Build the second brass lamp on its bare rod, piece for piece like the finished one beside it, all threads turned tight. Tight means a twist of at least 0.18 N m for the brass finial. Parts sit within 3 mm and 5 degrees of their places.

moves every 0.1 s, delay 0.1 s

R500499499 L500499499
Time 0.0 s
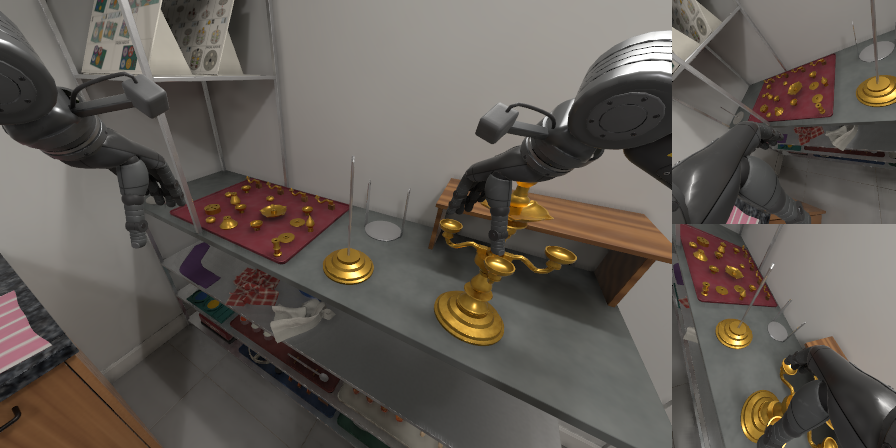C532 R555553334500600500489500599096t515488623i521606624m504606625r487607622l472604602e619542278 L433548332500600500511500401096t515512623i521394624m504394625r487393622l472396602e379537266 E493526

E508499
E530498
E561496
E594495
E622493
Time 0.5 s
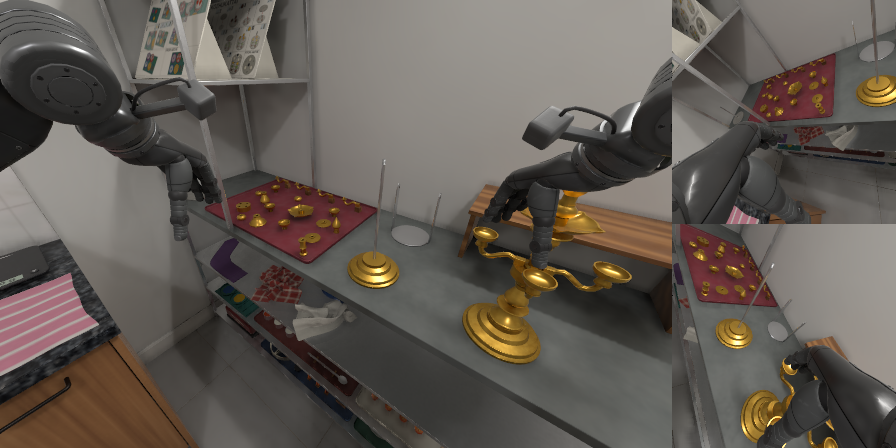C531 R577553320500600500510500599096t515488623i521606624m504606625r487607622l472604602e628543252 L457548343500600500490500401096t515512623i521394624m504394625r487393622l472396602e390537290 E506525

E640492
E647491
E643491
E627492
E600494
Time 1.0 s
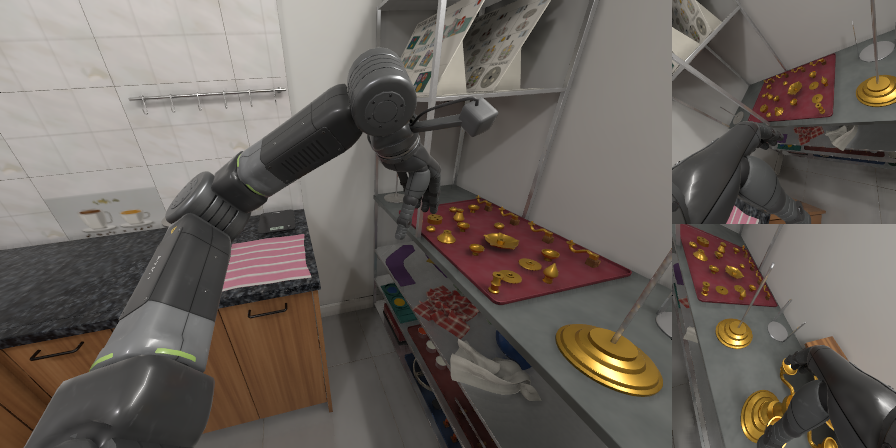C527 R619555241500600500576500565096t515488623i521606624m504606625r487607622l472604602e610544156 L548550340500600500424500435096t515512623i521394624m504394625r487393622l472396602e463539347 E549523

E566496
hold
hold
hold
hold
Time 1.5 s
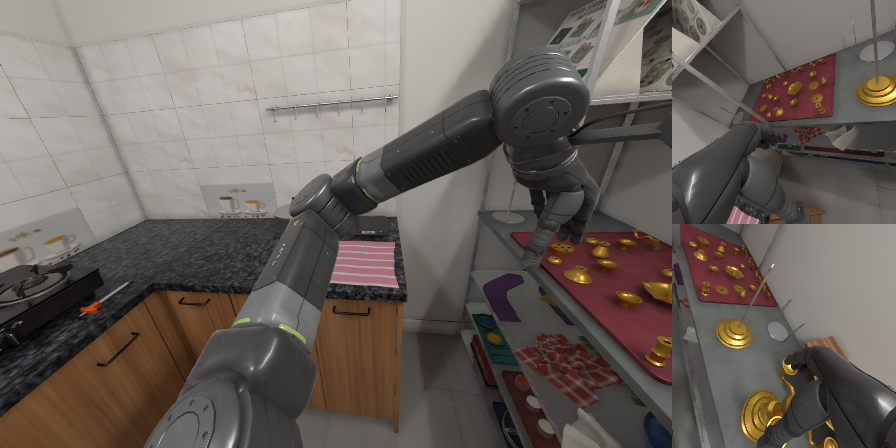C525 R620556213500600500589500546096t515488623i521606624m504606625r487607622l472604602e591545133 L572551326500600500411500454096t515512623i521394624m504394625r487393622l472396602e491539352 E562522

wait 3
Rm500498500
Ri498500500m500481499r500489501l500498501
Ri496500500m500456485r500458494l502476507
Ri495500500m502445462r502437467l506446496
Rm502459456r503450448l507439468
Ri498500500m502483469r502477457l504463454
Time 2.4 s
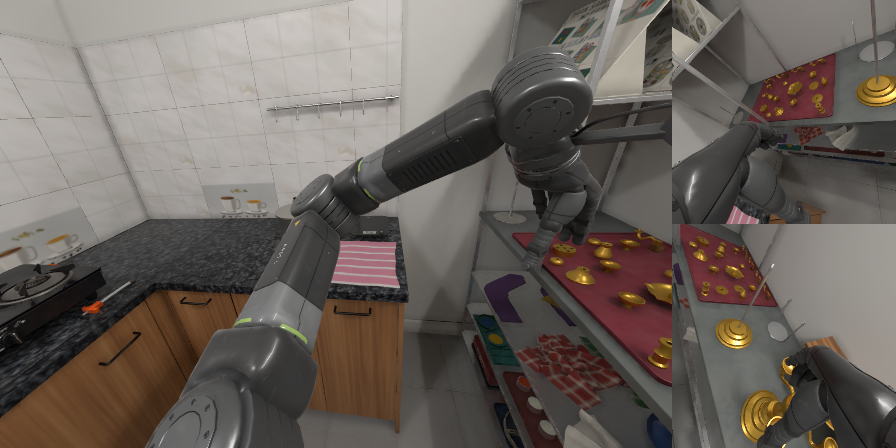C525 R620556213500600500589500546076t515488623i517605624m505552599r488550602l476562605e591545133 L572551326500600500411500454096t515512623i521394624m504394625r487393622l472396602e491540352 E562522

Rl502489464
Rm500499494l501500487
Rm500500496r500500498l501500498
R498495500m500500497r500500498l500500498 L498496499
R497488499r500500498l500500498e502498504 L497488499e506501500
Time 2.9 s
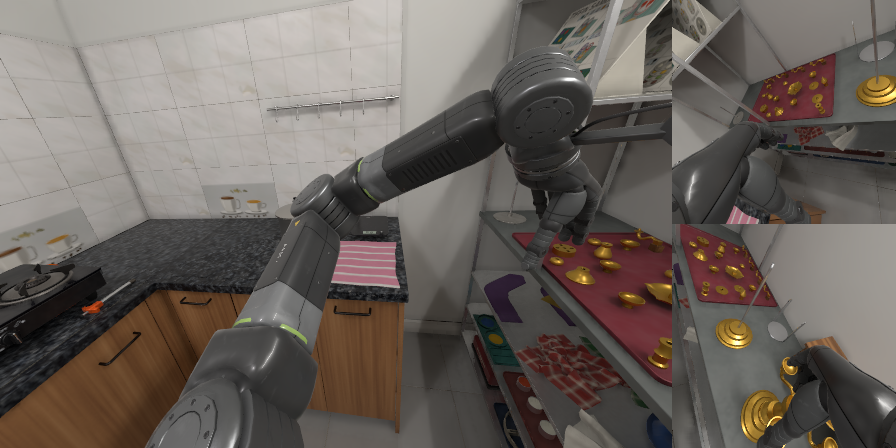C525 R619555213500600500589500546072t515488623i515605624m506544575r490539570l479538563e591545133 L572551326500600500411500454096t515512623i521394624m504394625r487393622l472396602e491539352 E562522

R497480499500500499500r500500498l500500498e503494506 L497479499500500499500e512499498
R498474499r500500498e503488507 L498473499e513495496
R499474499l500501499e501485506 L498474500e510490496
R499476500500500500500r500501499e501484505 L499477500e508489495
R499480501r500501499e500485504 L500480500e507488496
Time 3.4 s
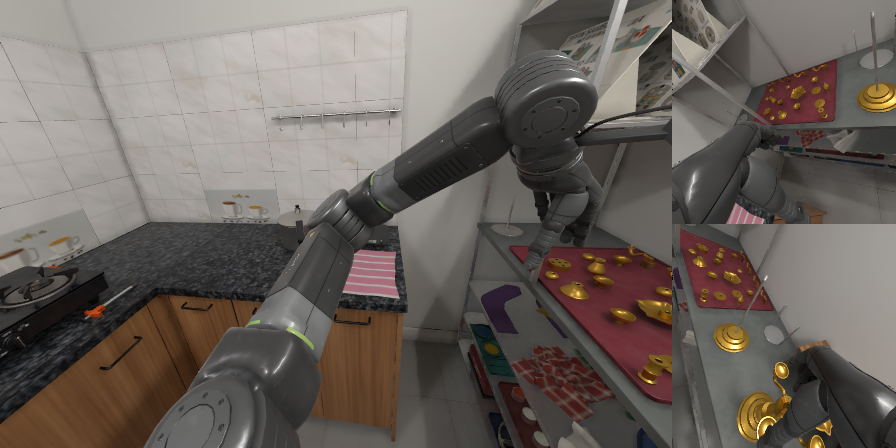C524 R623554215500600500589500546072t515488623i515605624m506544575r490539567l479539560e596548138 L576549328500600500411500454096t515512623i521394624m504394625r487393622l472396602e501546352 E562522

R499483500e499486502 L500483500e505489497
R500483500e499486502 L499483500e506490497
R500484500e500488502 L499485500e506492497
R499486500e500488501 L500486500e506493497
R499491500e499491500 L500490500e507498496
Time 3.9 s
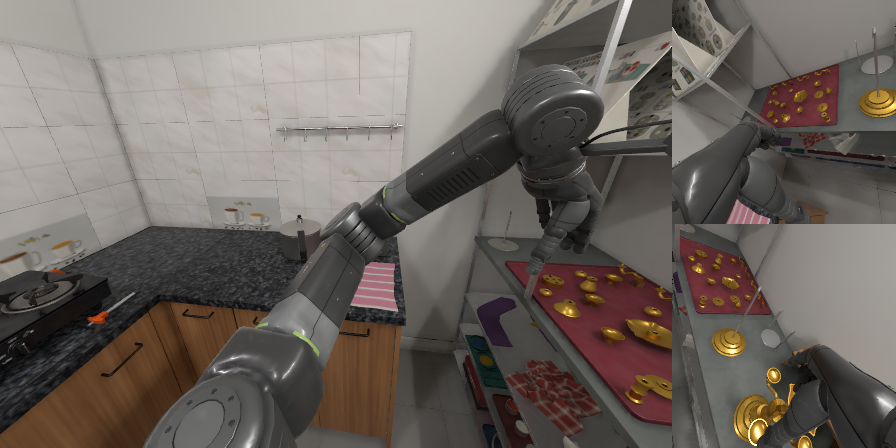C523 R627555217500600500589500546072t515488623i515605624m506544575r490540566l479539560e599552141 L580550329500600500411500454096t515512623i521394624m504394625r487393622l472396602e507551352 E562522

Re500497501 L499497500e507504497
R499500500500500501500 Le503504499
L499499500
R499498500500500500500
hold
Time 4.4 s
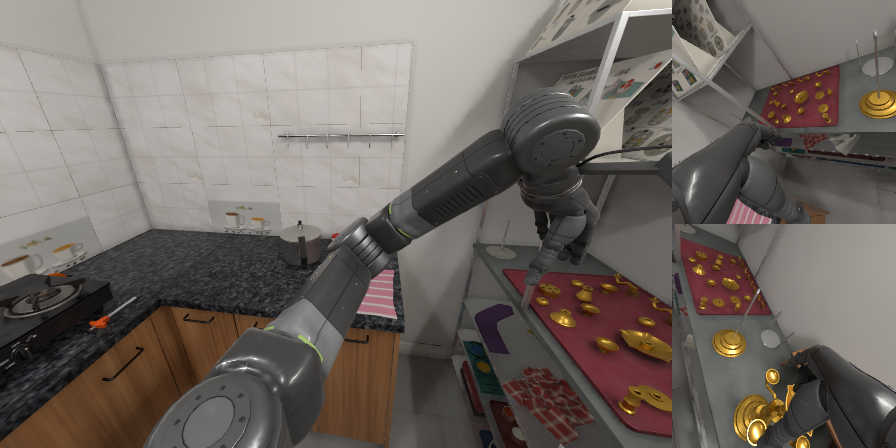C523 R628558217500600500589500546072t515488623i515605624m506544575r490540566l479539560e600555142 L581553330500600500411500454096t515512623i521394624m504394625r487393622l472396602e510556352 E562522

hold
R497499500501500500500
R496499502503500502500
R494500503505500504500
R492501504506501505500e496500493
R489502505508501507500e495500490
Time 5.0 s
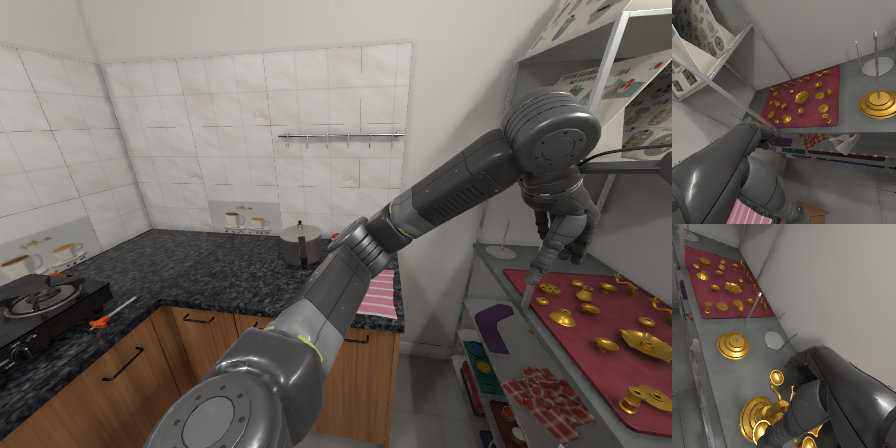C523 R626558219495600506589502546072t515488623i515605624m506544575r490540566l479539560e599555140 L581553330500600500411500454096t515512623i521394624m504394625r487393622l472396602e510556352 E562522

R487501507511502510500e495501491
R485500508513502512500e494501490
R482500509515503514500e492501487
R479498509517504517500e490501485
R476495510518505520500e490503484
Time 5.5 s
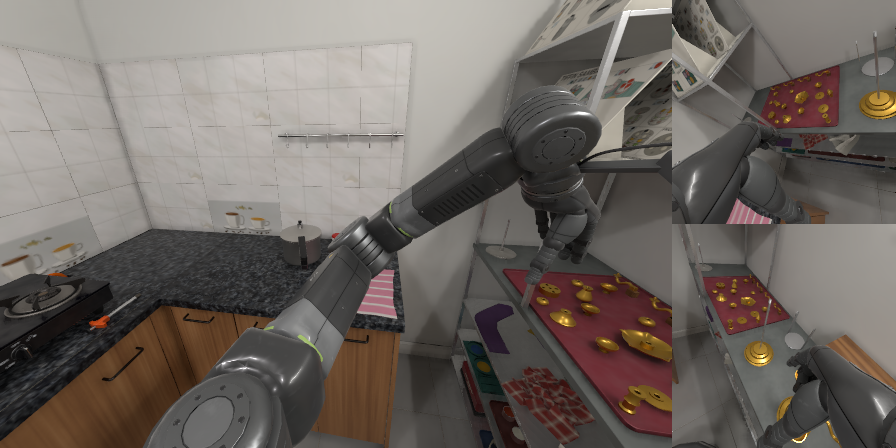C523 R617559224473591531590512543072t515488623i515606624m506544575r490540566l479539560e596556134 L581553330500600500411500454096t515512623i521394624m504394625r487393622l472396602e510556352 E562522

R475491510519506523500e489505483
R474487509521507527500e487505482
R475483507522509530500e484504480
R476477505522510534500e484503481
R478470503523512538500e482504480
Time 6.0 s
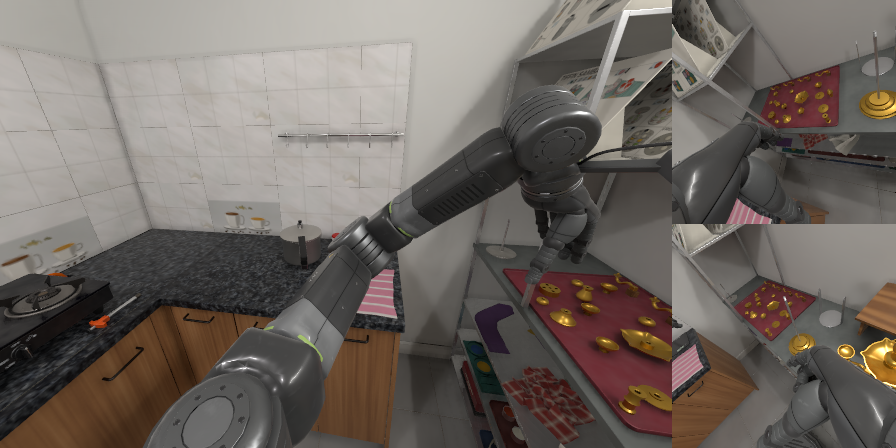C523 R603550231444551565583540540072t515488623i515606624m506544575r490540566l479539560e589557125 L581553330500600500411500454096t515512623i521394624m504394625r487393622l472396602e510556352 E562522

R483466500524513541500e480504480
R490462496524513544500e479505479
R497459492524514548500e477504480
R506458487524514551500e476504480
R515459480525514555500e474503480
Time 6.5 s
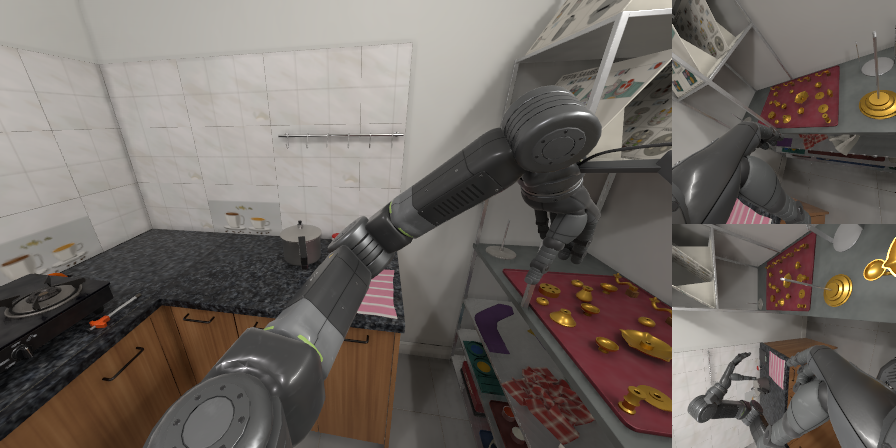C523 R600527229456469585543576550072t515488623i515606624m506544575r490540566l479539560e577560114 L581553330500600500411500454096t515512623i521394624m504394625r487393622l472396602e510556352 E562522

R525464474525513557500
R533470468526513558500
R538477463528513560500
R539486461529511558500e474502485
R538493462529508556500e479504489
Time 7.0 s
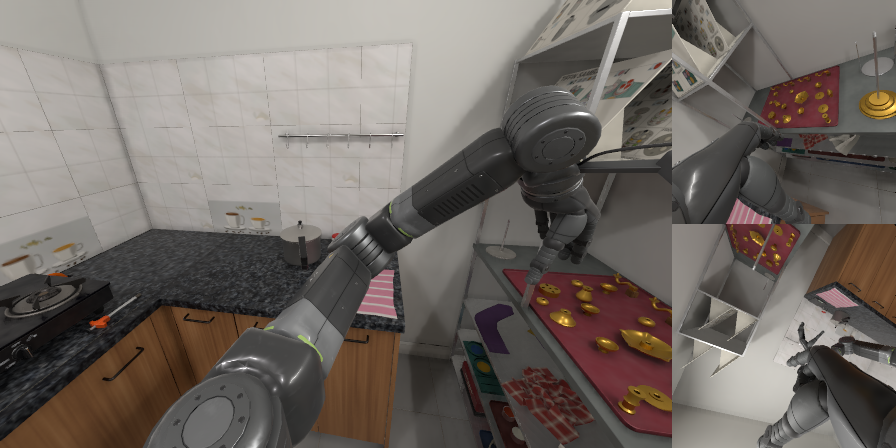C523 R621511210539427556481553583072t515488623i515606624m506544575r490540566l479539560e563560105 L581553330500600500411500454096t515512623i521394624m504394625r487393622l472396602e510556352 E562522

R534499468528505551500
R530504474528503548500
R525510481526502546500
R520515487524501545500
R515521491523500544500
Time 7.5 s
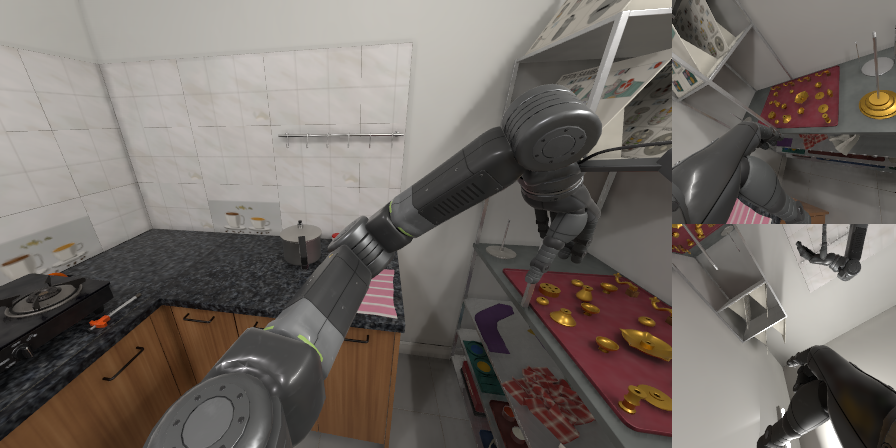C523 R638517195592470524470481593072t515488623i515606624m506544575r490540566l479539560e558562103 L581552330500600500411500454096t515512623i521394624m504394625r487393622l472396602e510556352 E562522

R510527493522499544500e499504499
R506532494519500543500e498505498
R502537491517502544500e495504497
R497541484516505545500e489505496
R492543474513509543500e483507494
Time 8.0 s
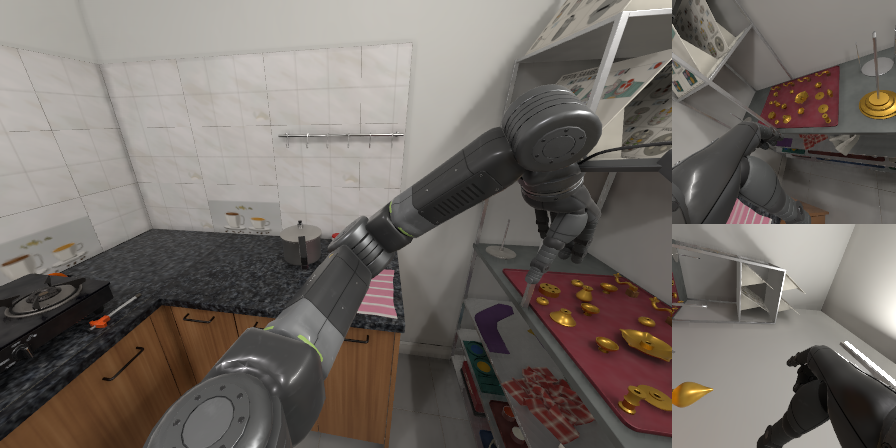C523 R641538189589540522509438578072t515488623i515606624m506544575r490540566l479539560e555564102 L581553330500600500411500454096t515512623i521394624m504394625r487393622l472396602e510556352 E562522

R486543467510511541500e479507493
R481541464508512538500e476507493
R476537465506511534500e477506495
R472534469504510532500e476506494
R468530472504509530500e477506496
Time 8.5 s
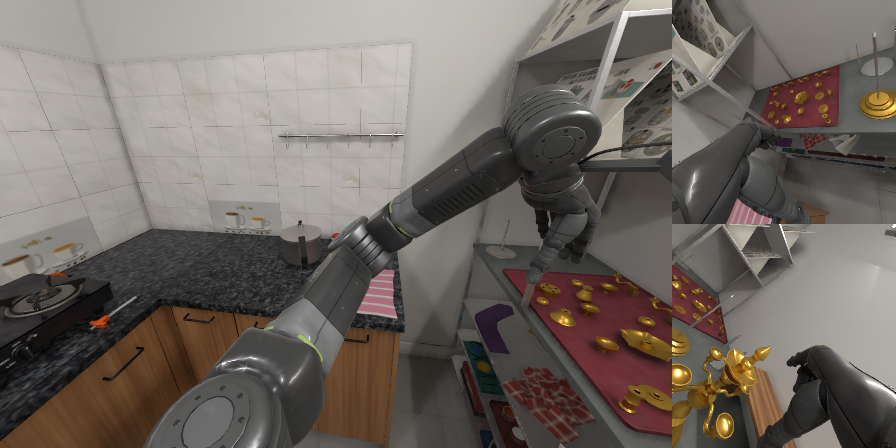C523 R629561171550585517562451561072t515488623i515606624m506544575r490540566l479539560e542568099 L581552330500600500411500454096t515512623i521394624m504394625r487393622l472396602e510556352 E562522

R466526476504508528500e478504497
R466522480503507526500e482504498
R467518484502506523500e485503499
R469514487502504520500e486505499 L500500501500500501500
R471511489502503518500e486503499
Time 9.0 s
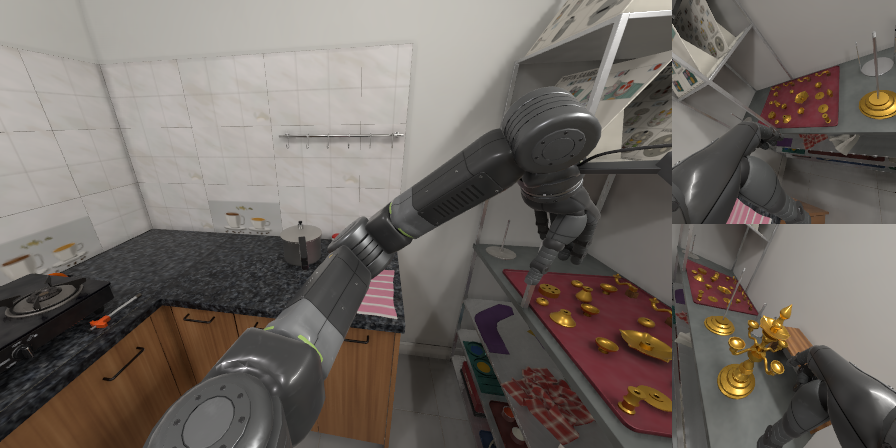C523 R610574161510597520585481550072t515488623i515606624m506544575r490540566l479539560e532571098 L581553330500600500411500454096t515512623i521394624m504394625r487393622l472396602e510556352 E562522

R474508491502503515500e488503500
R478506493501502512500e490503500
R482505495501501510500
R487503497500501508500
R491501499500501505500
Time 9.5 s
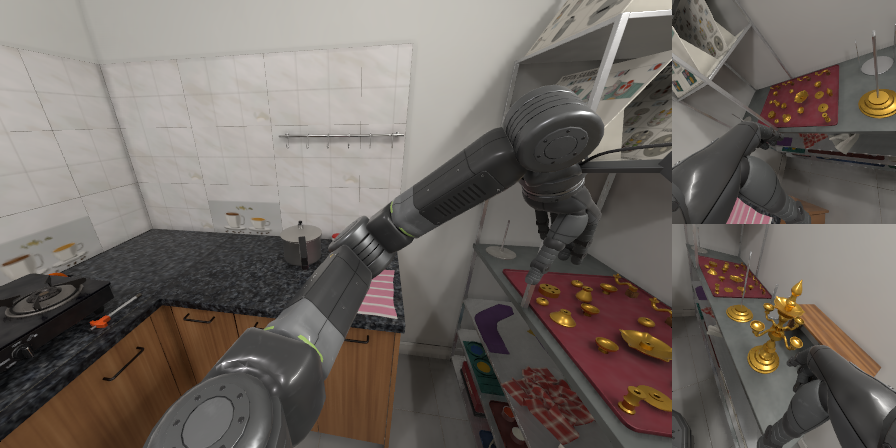C523 R598578157490597523589498546072t515488623i515606624m506544575r490540566l479539560e527572098 L581553330499600500411500454096t515512623i521394624m504394625r487393622l472396602e511556352 E562522

R496500500500500503500
hold
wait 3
R500499502
hold
R500498502
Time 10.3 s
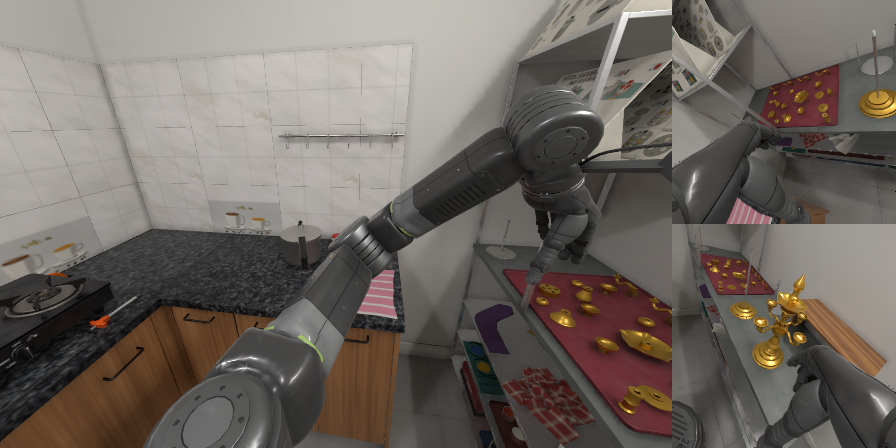C523 R597578157488597523589500546072t515488623i515606624m506544575r490540566l479539560e526572098 L581553330500600500411500454096t515512623i521394624m504394625r487393622l472396602e510556352 E562522

hold
hold
hold
Rt500504501i500496501 L495500502499500499500t500496501i500504501m500504500r500505500l500503502
Rt500510501i500491501 L490501502497501497500t500490501i500510501m500510500r500510500l500507504e484502507
Rt500511501i500488501 L480503503494502495500t500490501i500512501m500512500r500512500l500509504e466500513
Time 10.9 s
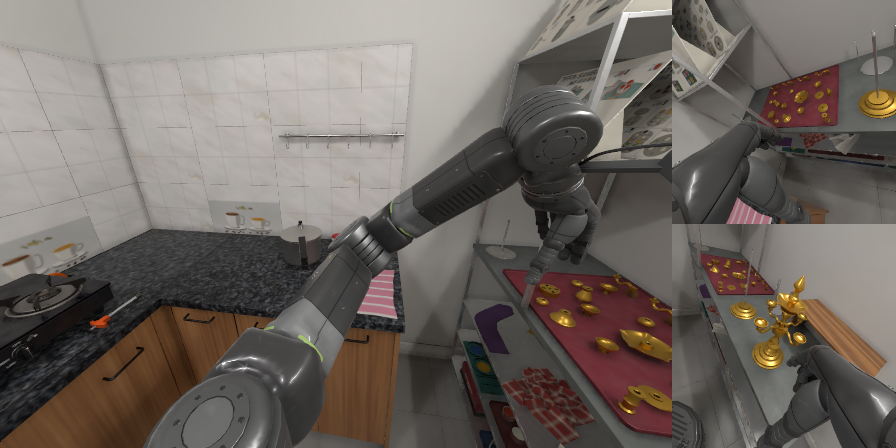C523 R597578157488597523589500546068t515490624i515603625m506544575r490540566l479539560e526572098 L580553330501600499411500454096t515510624i521397625m504396625r488396622l472397603e507556354 E562522

R500499502t500513500i500487500 L471504504491503493500t500488500i500512500m500512500r500512500l501509504e451503516
Rt500512500i500488500 L463505505488503490500t500488500i500511500m500512500r500512500l501508503e442512515
Rt500505501i500494501m500500499r500500499l500500499 L459506505486504489500t500488500i500511500m500512500r500512500l500509502e436519511
Rt500516500i500484500m500500497r500500497l500500498 L457507505485504489500t500487500i500511500m500512500r500512500l500513501
Rt500503500i500497500m500499500r500501500l501500500 L457506505486504490500t500488500i500511500m500511500r500511500l500512500
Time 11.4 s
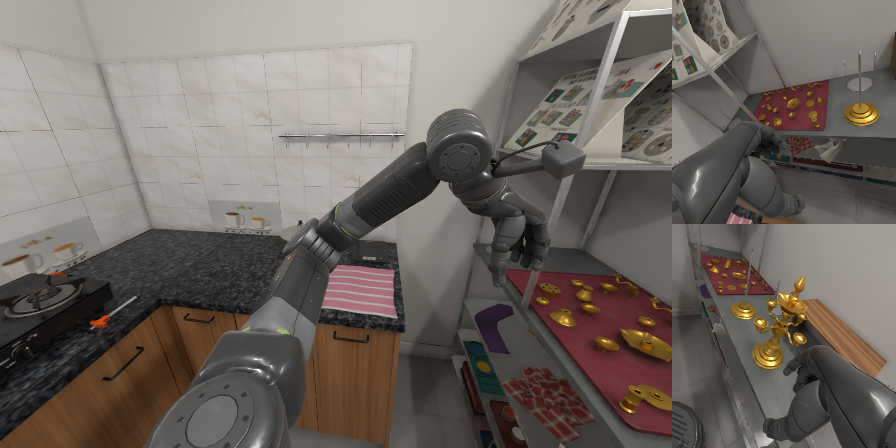C523 R597577157488597523589500546043t515506625i515585626m506544574r490540566l478539559e527571097 L563555331516597480409506458059t515491624i521417626m504416625r488416622l473413609e477562360 E562522

Rt500512499i500489499m500500499r500501499l501500499 L457507504486504490500t500494500i500503500m500501500r500505500l500505500
Rt500495500i500507500m500500502r500500501l500500501 L458507503486505490500t500502500i500501500m500501500l500502500
L459506503486505490500t500498500i500502500m500503500r500502500l500502500e403474462
Rm500500501 L461505503486504490500t500492499i500507499m500504499r500502500e416471453
L464505504487502490500t500497500i500502500m500503500e434482453
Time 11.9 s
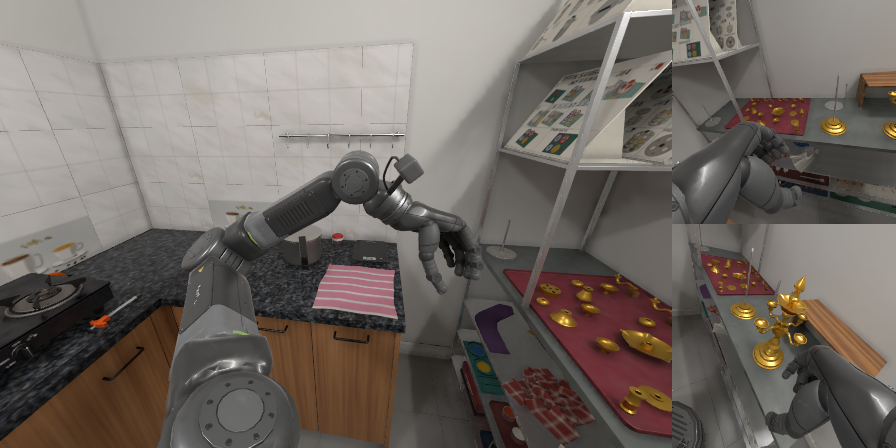C523 R597577157488597523589500546038t515511625i515583626m506544574r490540566l478539559e527571097 L541559331530584455408513464044t515483624i521424626m504424625r488424622l473423609e431556346 E562522

L469505505489502491500t500492499i500504500m500503500
L478504504491502493500t500502500i500498500m500501500
L487502503494501495500
L495501502m500499500
hold
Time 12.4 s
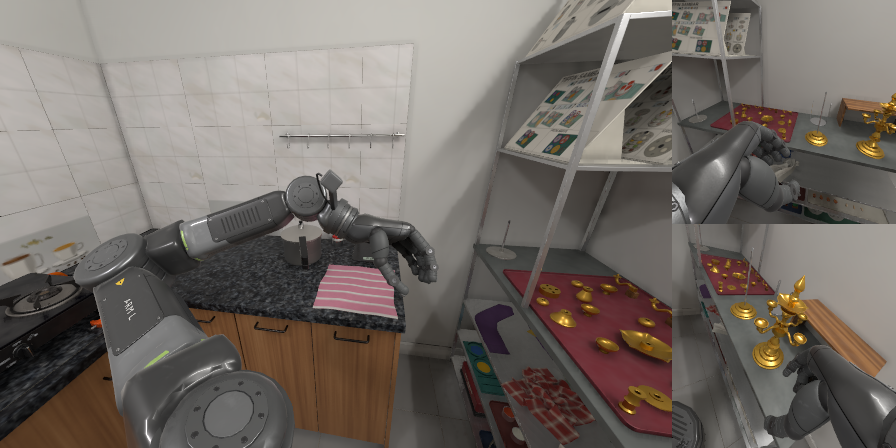C523 R597577157488597523589500546040t515509625i515584626m506544574r490540566l478539559e528571098 L529560332539571442409520463038t515479624i521426625m504426625r488425622l473423609e417555333 E562522

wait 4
R501500500
hold
hold
hold
B501501499
B503506497
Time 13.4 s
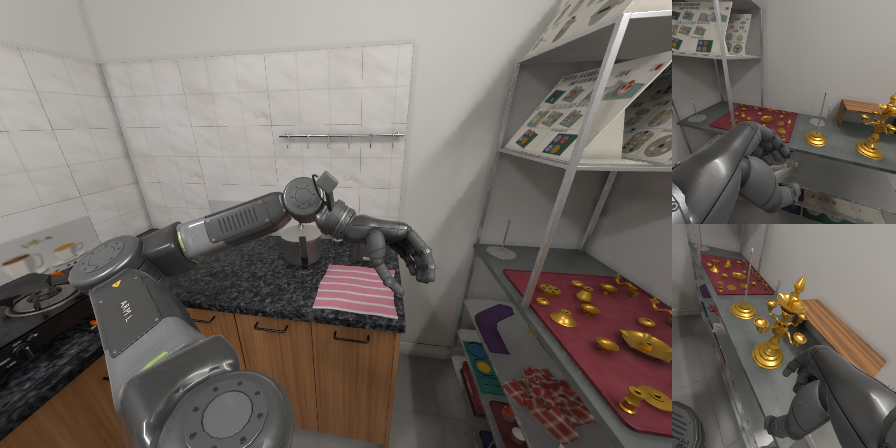C523 R597577157488597523589500546040t515509625i515584626m506544574r490540566l478539559e527571098 L529560332539572442409520464040t515480624i521426625m504426625r488425622l473423609e417555334 E562522

B507514494
L501501504 B512522491
B516529487
B520536484
B523542482
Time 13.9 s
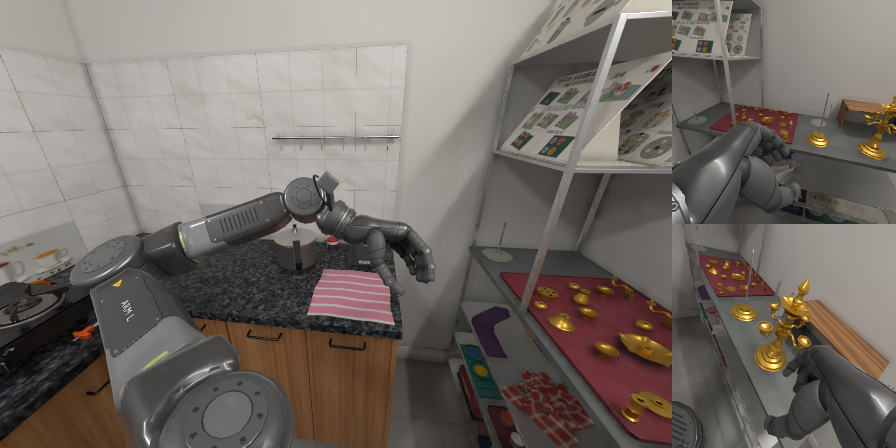C523 R598578158488597523589500546040t515509625i515584626m506544574r490540566l478539559e527571101 L529560333539572442409520464040t515480624i521426625m504426625r488425622l473423609e418555338 E562522

B526547480
B528551477
L501500501 B531555475
B533559474
B534561474
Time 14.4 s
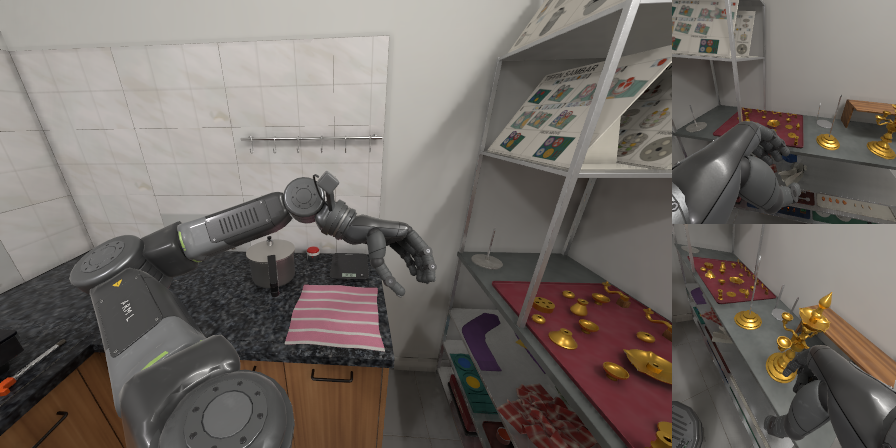C523 R598578157488597523589500546040t515509625i515584626m506544574r490540566l478539559e527571102 L529560333539572442409520464040t515480624i521426625m504426625r488425622l473423609e418555339 E562522

B534562473
B534561473
B534560473
B533558474
B530554476
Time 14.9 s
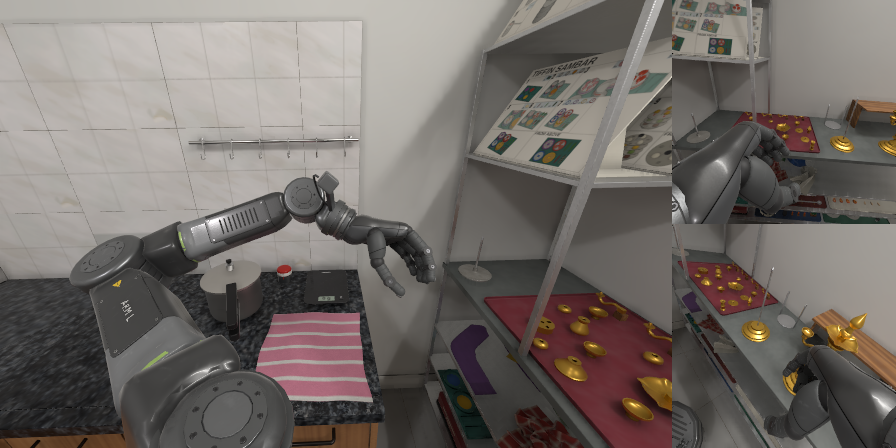C523 R597577157488597523589500546040t515509625i515584626m506544574r490540566l478539559e527571101 L529560332539571442409520463040t515480624i521426625m504426625r488425622l473423609e418555338 E562522

B528551477
B526547479
B523541482
B519534485
B515528488
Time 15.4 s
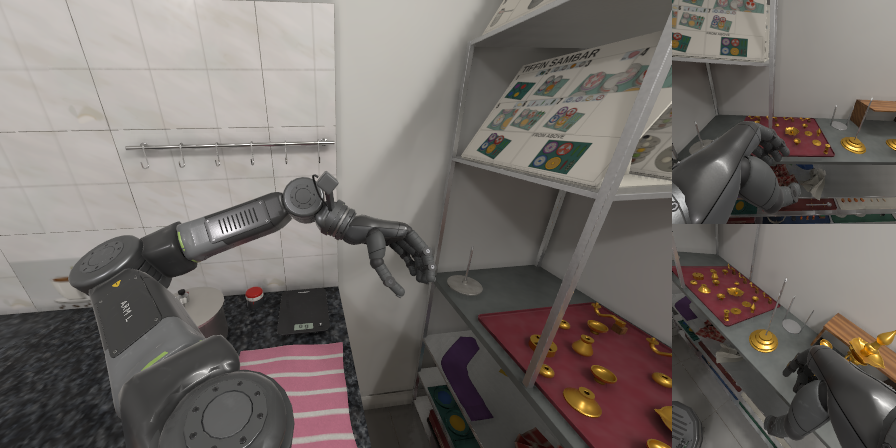C523 R597577157488597523589500546040t515509625i515584626m506544574r490540566l478539559e527571098 L529560332539571442409520463040t515480624i521426625m504426625r488425622l473423609e418555335 E562522

B511521491
B507513494
B503506497
hold
hold
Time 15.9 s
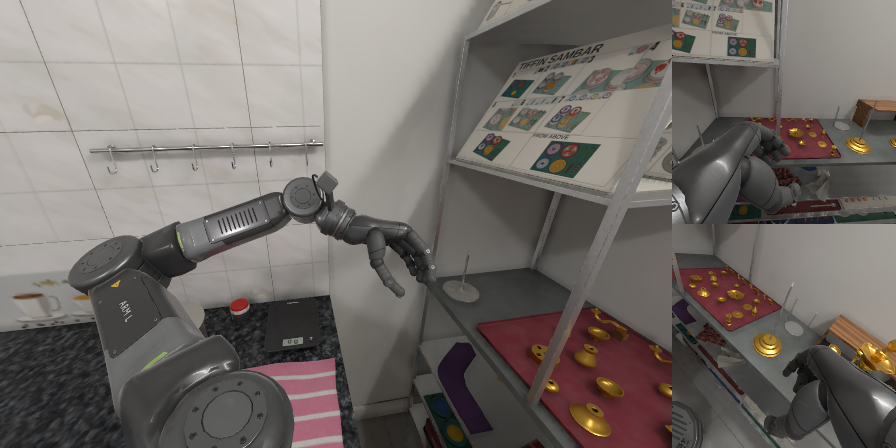C523 R597577156488597523589500546040t515509625i515584626m506544574r490540566l478539559e527572097 L529560332539571442409520464040t515480624i521426625m504426625r488425622l473423609e417555332 E562522

hold
hold
hold
hold
hold
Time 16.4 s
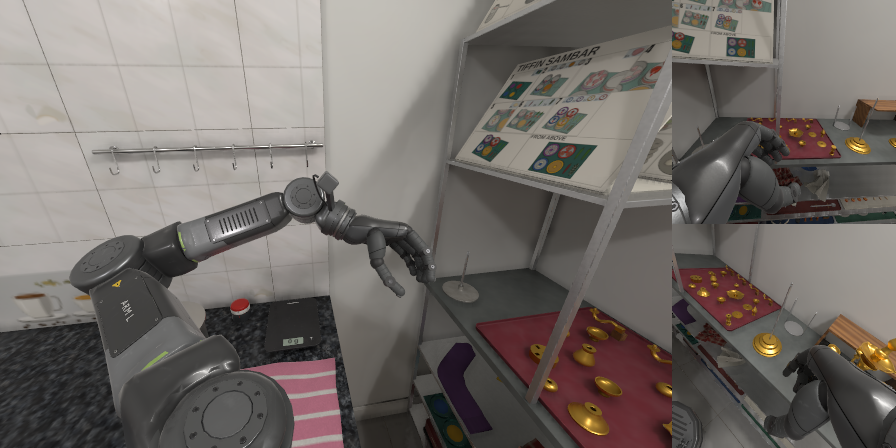C523 R597577157488597523589500546040t515509625i515584626m506544574r490540566l478539559e527571097 L529560332539571442409520464040t515480624i521426625m504426625r488425622l473423609e417555333 E562522

hold
E495501
E477507
E449515
E416524
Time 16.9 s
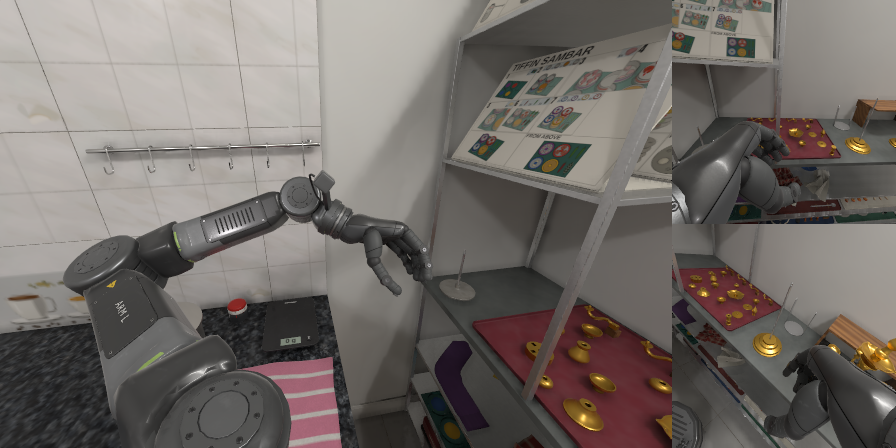C524 R601577162487597522586500551040t515509625i515584626m506544574r490540566l478539559e534571099 L524560334542572444411520459040t515480624i521426625m504426625r488425622l473423609e411554329 E559523

E387532
E364539
E350543
E345544
E350543
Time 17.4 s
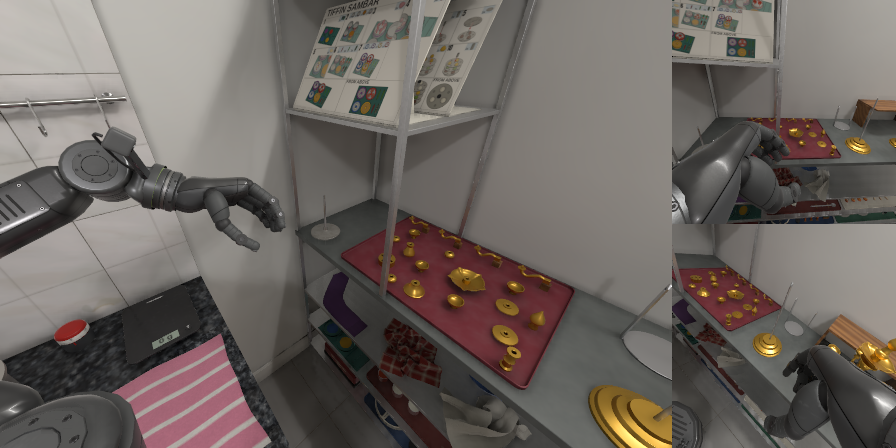C535 R619573239476597509537500593040t515509625i515584626m506544574r490540566l478539559e605567149 L453555328567572481455520413040t515480624i521426625m504426625r488425622l473423609e367550255 E521534

E365539
E389532
E420523
E454513
hold
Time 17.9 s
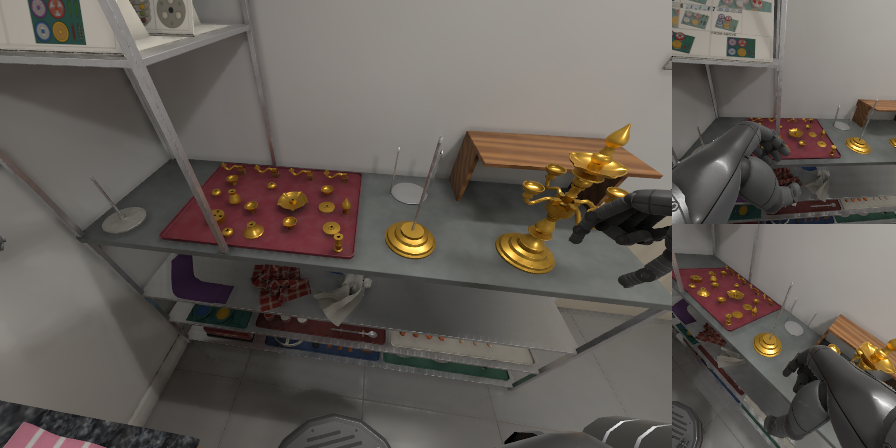C546 R588569310475597493474500597040t515509625i515584626m506544574r490540566l478539559e631563229 L402551282565572525516520403040t515480624i521426625m504426625r488425622l473423609e376546173 E485544

hold
hold
hold
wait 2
R500502503
R501504504
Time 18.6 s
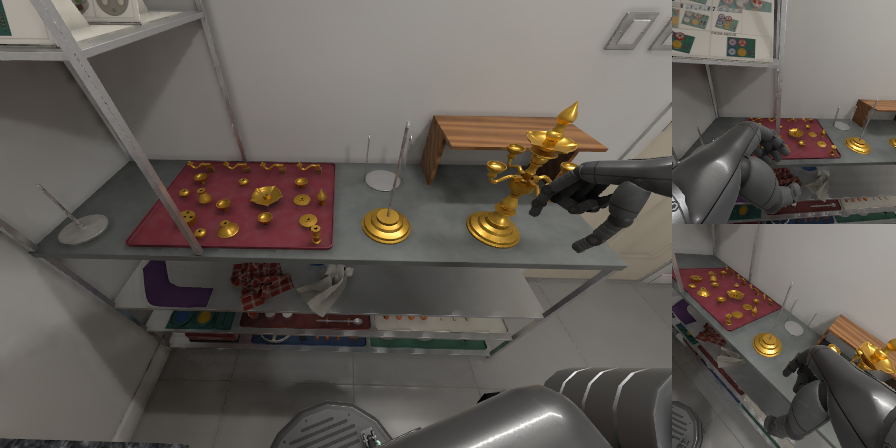C546 R584568314475597492470500595040t515509625i515584626m506544574r490540566l478539559e631562235 L400551278564572528520520404040t515480624i521426625m504426625r488425622l473423609e379546167 E482545

R501503503
hold
hold
hold
B500500505
B499500513
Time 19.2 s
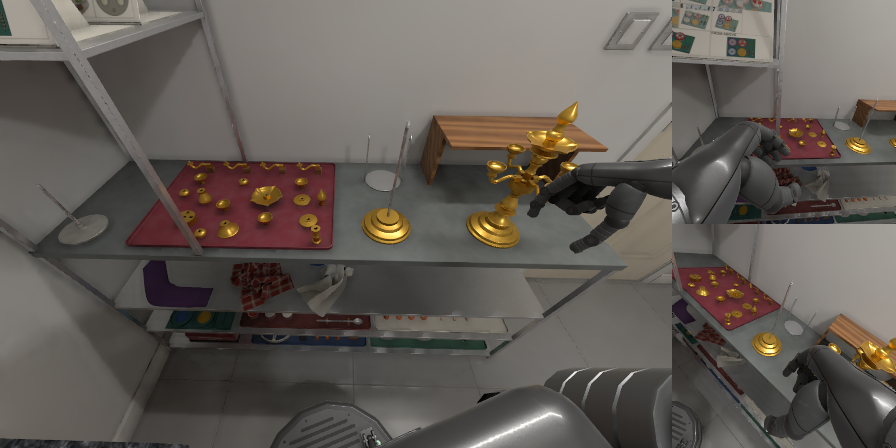C546 R585570315475597492470500595040t515509625i515584626m506544574r490540566l478539559e630562235 L400551278564572528520520404040t515480624i521426625m504426625r488425622l473423609e379546167 E482545

B499501523
B499501532
B499501540
B498501548
R500500502 B498502556
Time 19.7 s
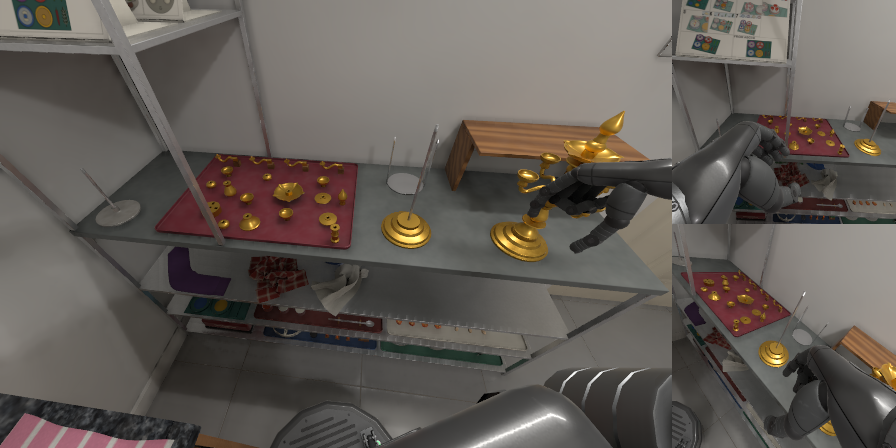C546 R585570315475597492470500595040t515509625i515584626m506544574r490540566l478539559e631562235 L400551278564572528520520404040t515480624i521426625m504426625r488425622l473423609e379546167 E482545

B497502562
B497502568
B497502573
B497502576
B497502579
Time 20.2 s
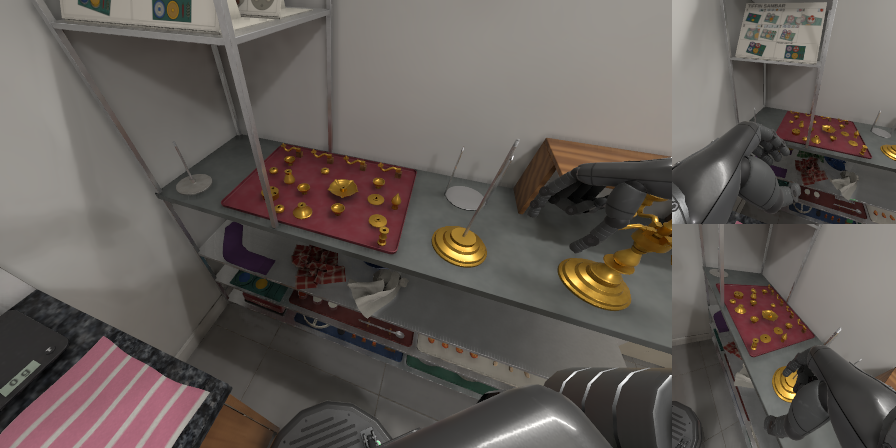C546 R585570315475597492470500595040t515509625i515584626m506544574r490540566l478539559e631562235 L400551278564571528520520404040t515480624i521426625m504426625r488425622l473423609e379546167 E482545

B497503581
B497503581
B497502581
B497502579
B497502576
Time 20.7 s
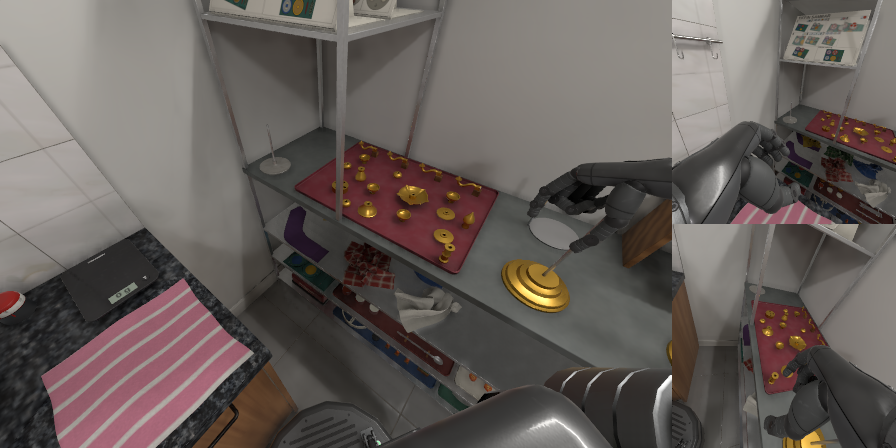C546 R585570315475597492470500595040t515509625i515584626m506544574r490540566l478539559e631562235 L400551278564571528520520404040t515480624i521426625m504426625r488425622l473423609e379546167 E482545

B497502571
B497502567
B498502561
B498502555
B498502546
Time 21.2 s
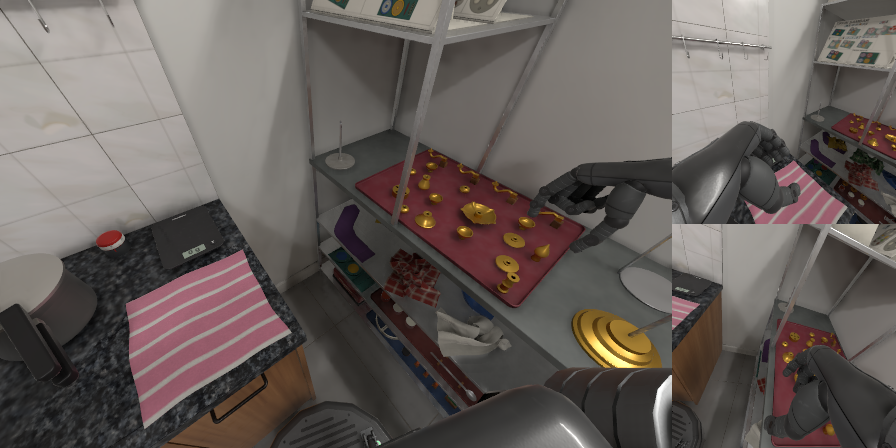C546 R585570315475597492470500595040t515509625i515584626m506544574r490540566l478539559e630562235 L400551278564571528520520404040t515480624i521426625m504426625r488425622l473423609e379546168 E482545

B498501539
B499501530
B499500521
B500500511
hold
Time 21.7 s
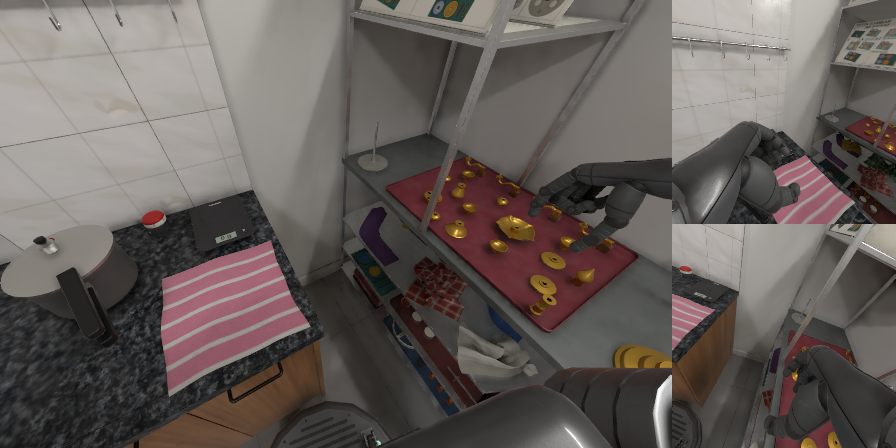C546 R585570315475597492470500595040t515509625i515584626m506544574r490540566l478539559e630562235 L400551278564572528520520404040t515480624i521426625m504426625r488425622l473423609e379546168 E482545

hold
hold
hold
hold
R502500505499502500500t500501500i500498500
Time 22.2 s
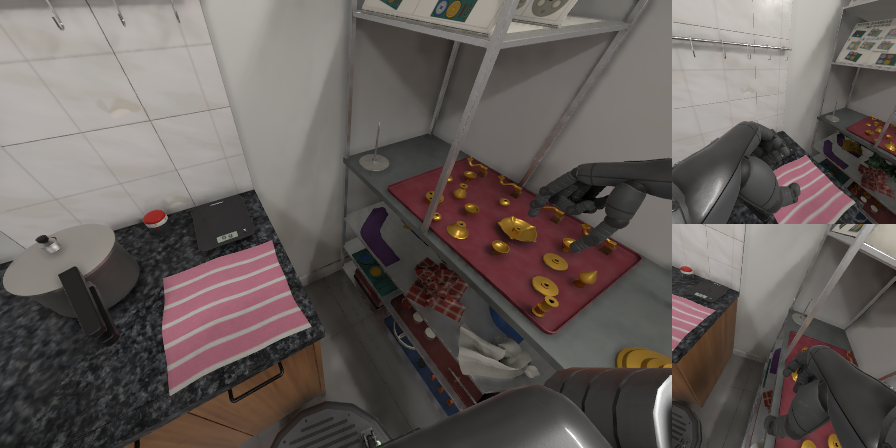C546 R585570315475597492470500595040t515509625i515584626m506544574r490540566l478539559e630562235 L400551278564572528520520404040t515480624i521426625m504426625r488425622l473423609e379546167 E482545

R504501511498504500500t500506500i500494500m500500498r500500499l501500499
R508502520497508499500t500501500i500498500m501500500r500500501l501500500
R511503527496512499500i500502500m500500501
R514504534494515499500m500500501r500500501
R517505537493517498500
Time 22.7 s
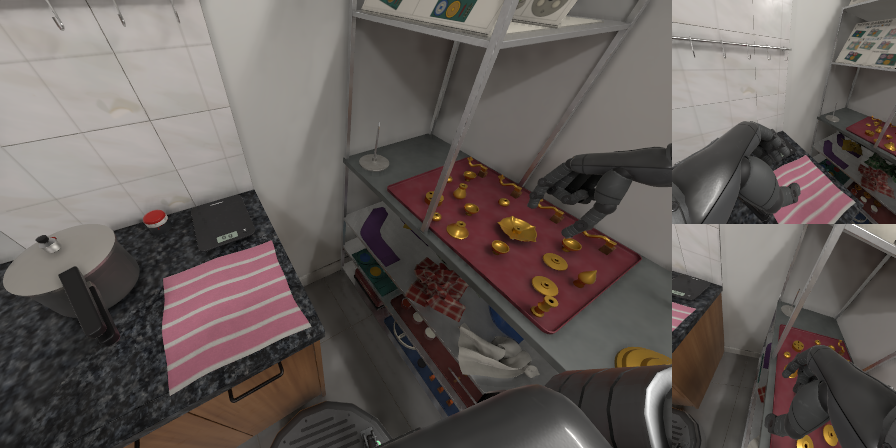C546 R590571326474596490487507599038t515511625i515583626m506543574r490540566l479539559e632557243 L400551278564572528520520404040t515480624i521426625m504426625r488425622l473423609e379546168 E482545

R518505539494517498500
R517505539494518498500
R517505539494518498500
R517505539494518498500
R517505539494517498500
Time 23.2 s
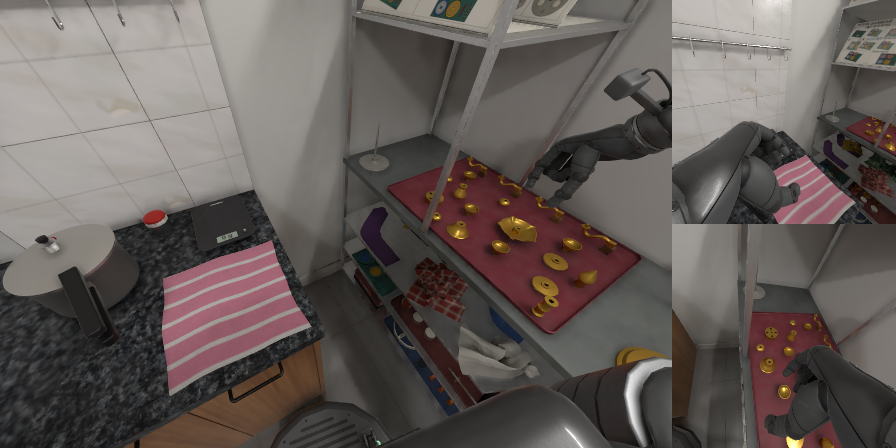C546 R599574346473595486519519596038t515510625i515584626m506544574r490540566l479539559e632552260 L400551278564572528520520404040t515480624i521426625m504426625r488425622l473423609e379546167 E482545

R517505539493517498500
R515507538493518498500
R512510535494518498500
R508515533494518498500
R505518530494517498500
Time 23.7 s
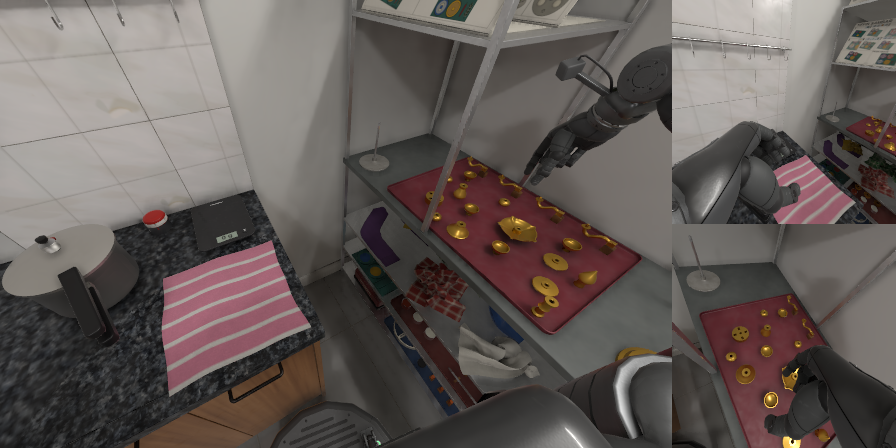C546 R607579364470594483548530582038t515510625i515584626m506544574r490540566l479539559e627552279 L400551277564572528520520404040t515480624i521426625m504426625r488425622l473423609e379546167 E482545

R501523528494517498500
R497527525493517498500
R494531522493518498500
R491534521494518498500e485504525
R490536519494517498500e484504523
